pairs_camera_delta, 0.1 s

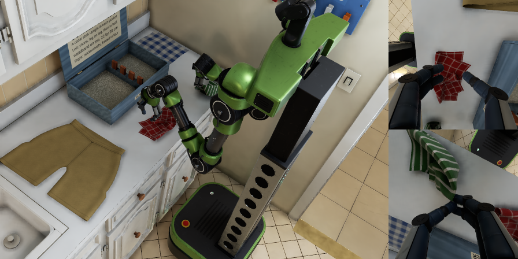R 19 -237 2085, -15 53 83, -9 83 -55, 0, tips 0 -2 141, 12 7 146, -12 3 144. L -205 -68 1851, -14 64 76, -83 -49 26, 35, tips 0 26 146, 12 -26 147, -12 -26 147. Base. Camera 1539, 15 -62 -77

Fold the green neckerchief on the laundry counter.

R: position x=-12 y=+27 z=+1 rotation rx=+0.0 ry=+0.3 rz=+0.3 grip=+1 thumb thumb_x=+0 thumb_y=+12 thumb_z=-7 index index_x=+0 index_y=-15 index_z=-7 middle middle_x=+0 middle_y=-9 middle_z=-4 | L: position x=+0 y=+0 z=+0 grip=-1 thumb thumb_x=+0 thumb_y=+0 thumb_z=+0 index index_x=+0 index_y=-1 index_z=+0 middle middle_x=+0 middle_y=+0 middle_z=+0
